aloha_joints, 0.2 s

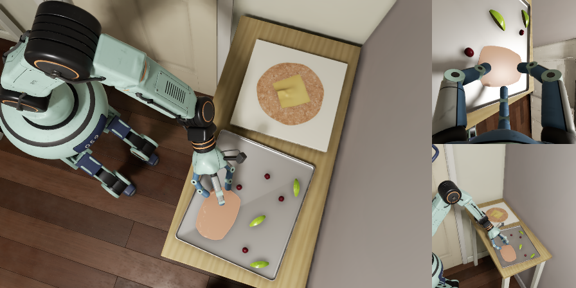R joints -25 24 120 90 -44 20, 503 67 57, 58 -44 -68, -26 -90 36, 53, tips 0 -34 146, 30 17 146, -30 17 146. Torso joints 253. Base. Camera 567 -29 1036, -15 20 -97, 82 58 0
[-0.438, 0.415, 2.092, 1.566, -0.764, 0.357, 0.38, 0.000, -0.034, 0.146, 0.030, 0.017, 0.146, -0.030, 0.017, 0.146, 0.253, 0.000, 0.000, 0.000]

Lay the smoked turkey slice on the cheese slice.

[-0.407, 0.440, 2.043, 1.652, -0.723, 0.281, 0.38, 0.000, -0.035, 0.146, 0.030, 0.017, 0.146, -0.030, 0.018, 0.146, 0.253, 0.000, 0.000, 0.000]
